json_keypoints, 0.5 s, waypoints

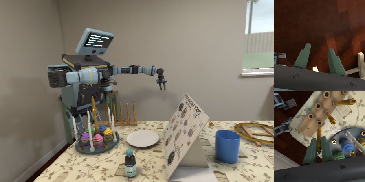R 401 -90 196, -1 0 -100, 100 -5 -1, 10. L 448 708 152, 8 9 -99, 100 -1 8, 40. Base. Camera 1247 -778 470, -61 77 -19, 79 61 -6
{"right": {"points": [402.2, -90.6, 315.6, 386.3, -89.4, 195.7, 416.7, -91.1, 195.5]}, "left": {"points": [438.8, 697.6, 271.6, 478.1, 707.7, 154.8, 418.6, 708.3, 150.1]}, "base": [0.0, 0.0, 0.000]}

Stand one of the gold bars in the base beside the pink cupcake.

{"right": {"points": [427.2, -114.7, 427.9, 416.2, -113.8, 307.9, 436.4, -114.9, 307.8]}, "left": {"points": [438.7, 697.6, 271.7, 478.0, 707.7, 154.9, 418.5, 708.4, 150.1]}, "base": [0.1, -0.1, 0.000]}
